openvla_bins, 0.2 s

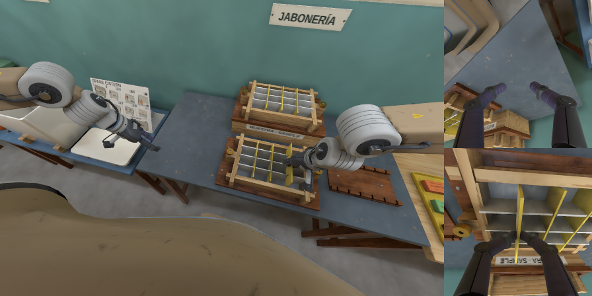R 259 64 552, 3 22 98, -97 -22 8, 0, tips 0 -7 145, 0 6 146. L -265 -20 576, 27 33 91, -64 -65 42, 40, tips 0 29 146, 0 -28 147. Base. Head 15 57. Camera 604, 0 -54 -84

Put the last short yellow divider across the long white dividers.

128 131 132 131 128 128 0 128 128 128 128 128 128 128 128 128 128 128 128 82 128 128 128 128 128 128 128 128 128 128 128
